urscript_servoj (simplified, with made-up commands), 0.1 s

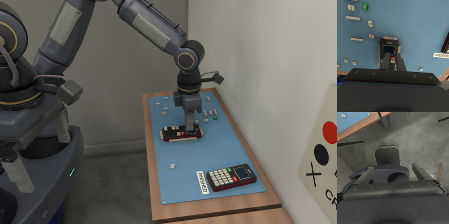R joints -15 -2 21 114 -16 80 41, 285 -120 218, 0 0 -100, 0 -100 0, 110. L joints -2 33 -3 92 -21 55 29, 502 237 49, 1 -2 -100, 31 -95 3, 18. Torso joints 523. Base. Camera 559 -406 533, -15 81 -56, 99 17 -3
right: servoj([-0.2697, -0.0299, 0.3630, 1.9886, -0.2736, 1.4000, 0.7084])
right: rq_move(0)
left: servoj([-0.0296, 0.5770, -0.0610, 1.6139, -0.3587, 0.9648, 0.5043])
left: rq_move(214)
set_torso([0.523])
set_base([0.000, 0.000, 0.0000])

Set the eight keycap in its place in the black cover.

right: servoj([-0.2699, -0.0298, 0.3631, 1.9906, -0.2740, 1.3987, 0.7092])
left: servoj([0.0696, 0.6355, -0.0563, 1.4433, -0.3571, 1.0458, 0.4345])
set_base([0.000, 0.000, 0.0003])
